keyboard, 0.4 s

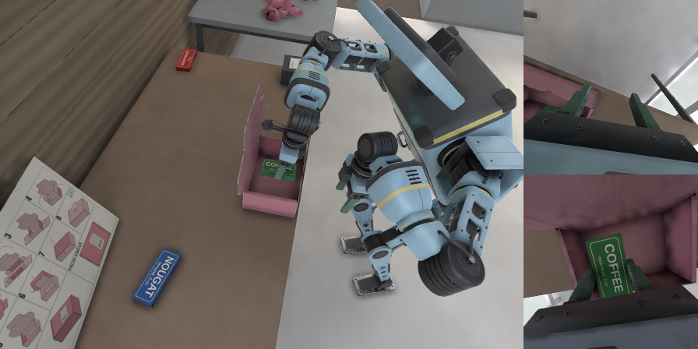R 108 860 752, -20 98 4, 18 -1 98, 55. L 279 832 625, -17 99 -1, 2 0 -100, 70. Base. Camera 1762, 5 77 64, 100 -6 0

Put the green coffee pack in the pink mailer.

R> a1 f1 s4 x1
